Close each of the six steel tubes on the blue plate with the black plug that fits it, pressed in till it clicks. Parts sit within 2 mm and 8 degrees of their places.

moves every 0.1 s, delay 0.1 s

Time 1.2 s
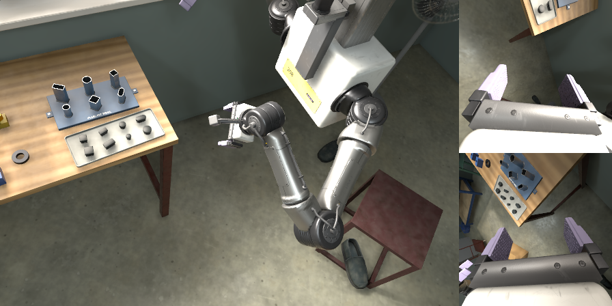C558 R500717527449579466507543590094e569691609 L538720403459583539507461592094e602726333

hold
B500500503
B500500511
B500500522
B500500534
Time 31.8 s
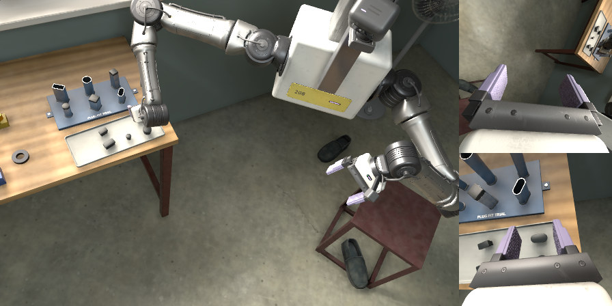C558 R466779456461566564585500552058e472706496 L618720363444583495436461566094e713726364

hold
R500511500500500500496
R500523501500501500500
R500526500
R500520500
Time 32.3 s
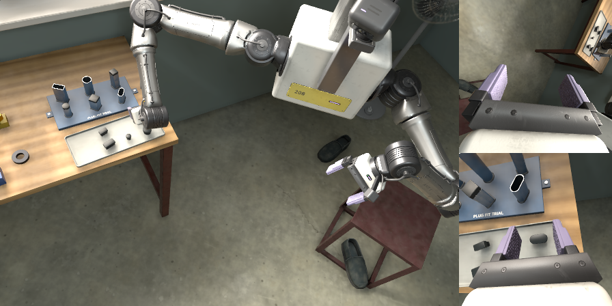C558 R466784457462566564586500552058e471709493 L618720363444583495436461566094e713726364

R500511500
hold
R500500500499500500500
R500500500499500500460
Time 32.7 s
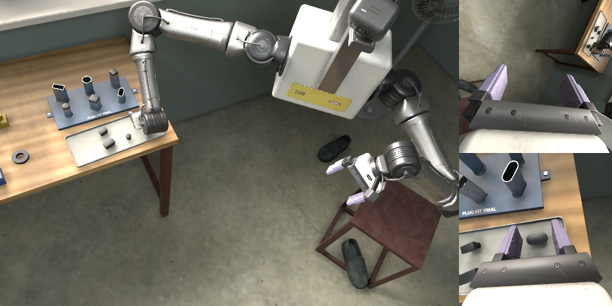C558 R466788457462566564586500552054e471710492 L618720363444583495436461566094e713726364

R500500500500500500460
R500500500500500500460
R500500500500500500490
R500500500500500500490
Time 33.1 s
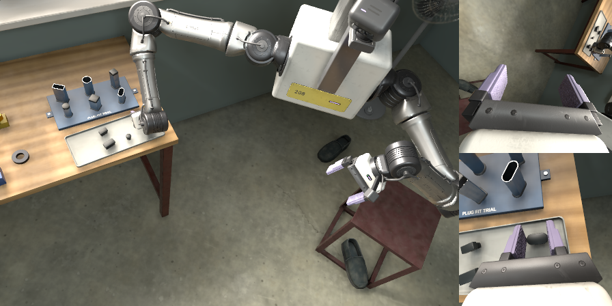C558 R466788457462567564586500552038e471710492 L618720363444583495436461566094e713726364

R500500500500500500490
R500500500500500500490
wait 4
R498491502500496500500
R495483504500492500500
R492478508500488500500
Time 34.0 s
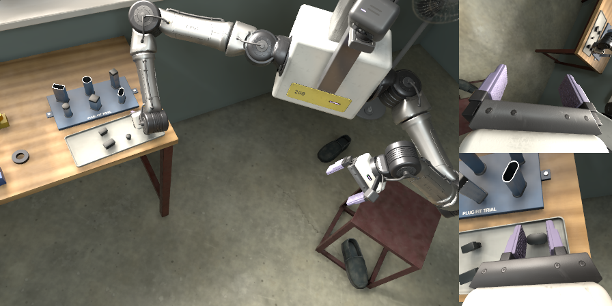C558 R466787457460567563585500553037e471709493 L619720363444583495436461566094e713726364

R490479510500485500500
R489482511500482500500
R489485512500482500500e509482525
R488488512500482500500e510482525
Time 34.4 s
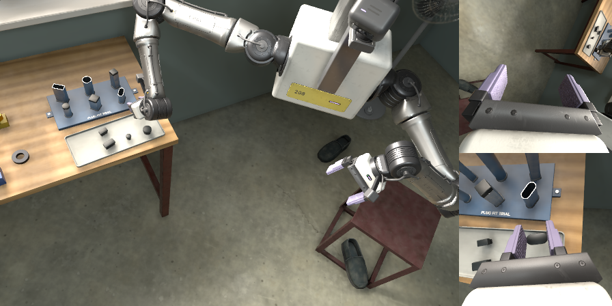C558 R462778461446567552569500572037e475699504 L618720363444583495436461566094e713726364

R488491512500482500500e511482524
R489494512500482500500
R489494512500482500500
R489495512500481500500
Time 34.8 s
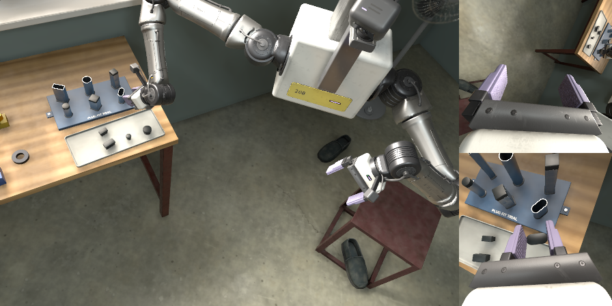C558 R457774466435567536549500587037e480691514 L618720363444583495436461566094e713726364

R488496512500481500500
R489497512500482500500
R490498512500482500500
R491498511500483500500e515484517
